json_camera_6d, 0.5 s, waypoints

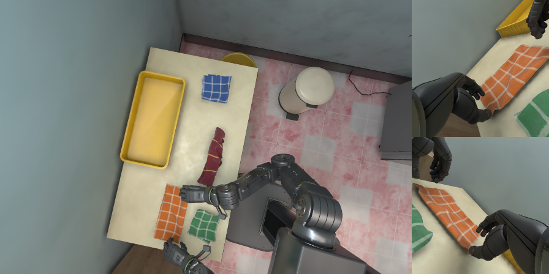R -67 236 925, -30 9 95, -95 1 -30, 28, tips 13 19 105, 18 60 105, 3 60 105, -11 60 102, -23 62 92. L -118 422 911, -13 3 99, 93 35 11, 28, tips 13 -18 104, 18 -59 106, 3 -60 106, -10 -60 102, -23 -62 92. Base. Camera 995, 0 -8 -100
{"right": {"position": [-0.067, 0.236, 0.925], "rotation": [0.032, 0.996, -0.080, -0.952, 0.006, -0.304], "gripper": 0.028, "thumb": [0.013, 0.019, 0.105], "index": [0.018, 0.060, 0.105], "middle": [0.003, 0.060, 0.105], "ring": [-0.011, 0.060, 0.102], "little": [-0.023, 0.062, 0.092]}, "left": {"position": [-0.118, 0.422, 0.911], "rotation": [0.344, -0.936, 0.073, 0.930, 0.350, 0.109], "gripper": 0.028, "thumb": [0.013, -0.018, 0.104], "index": [0.018, -0.059, 0.106], "middle": [0.003, -0.060, 0.106], "ring": [-0.010, -0.060, 0.102], "little": [-0.023, -0.062, 0.092]}, "base": [0.000, 0.000, 0.000]}

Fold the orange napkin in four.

{"right": {"position": [-0.078, 0.234, 0.919], "rotation": [0.181, 0.980, -0.081, -0.943, 0.150, -0.297], "gripper": 0.056, "thumb": [0.013, 0.005, 0.105], "index": [0.018, 0.074, 0.105], "middle": [0.003, 0.074, 0.105], "ring": [-0.011, 0.073, 0.102], "little": [-0.022, 0.074, 0.092]}, "left": {"position": [-0.118, 0.421, 0.905], "rotation": [0.502, -0.862, 0.071, 0.858, 0.506, 0.083], "gripper": 0.056, "thumb": [0.013, -0.005, 0.104], "index": [0.018, -0.073, 0.106], "middle": [0.003, -0.074, 0.106], "ring": [-0.010, -0.074, 0.102], "little": [-0.023, -0.073, 0.091]}, "base": [0.000, 0.000, 0.000]}
